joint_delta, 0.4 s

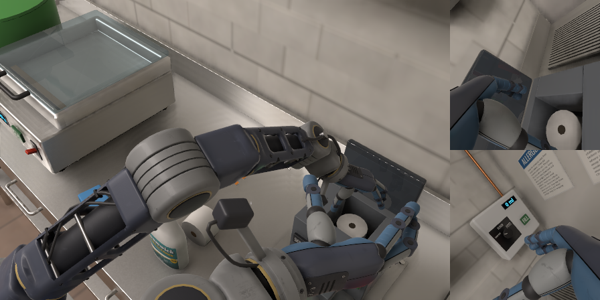R joints -3 -43 -16 135 81 -6 -1, 513 -235 581, 92 39 -4, 38 -92 -5, 81, tips 13 -10 103, 18 89 104, 3 90 105, -11 90 102. L joints -34 47 -29 79 -101 -36 97, 827 -130 191, 10 -10 -99, -71 69 -14, 81, tips 12 9 103, 20 -87 105, 5 -88 105, -9 -34 56. Torso joints 636. Camera 224 -333 922, 51 50 -70, 70 -72 -1

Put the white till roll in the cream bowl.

R499500500500499499501500 L510544497459485487519500t499500500i500500501m500500500r500500500
